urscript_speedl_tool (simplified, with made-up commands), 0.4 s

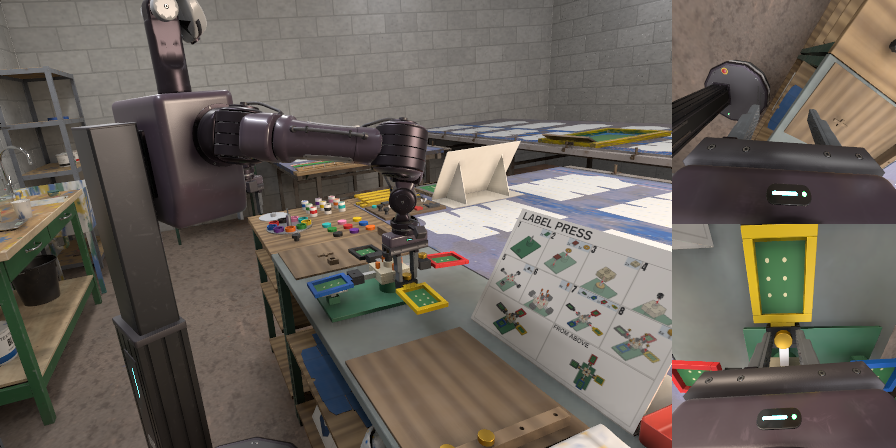R 143 474 1033, 0 100 0, -93 0 -38, 33. L -327 363 1397, 0 100 0, 70 0 72, 70. Base. Camera 575, -3 29 96, 100 9 0

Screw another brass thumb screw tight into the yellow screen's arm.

right: speedl(in_tool([-0.001, -0.002, 0.000, -0.01, 0.00, -2.18]), a=5)
right: rq_move(177)
left: speedl(in_tool([0.000, 0.000, 0.000, 0.00, 0.00, 0.00]), a=5)
left: rq_move(92)
set_base([0.000, 0.000, 0.000])
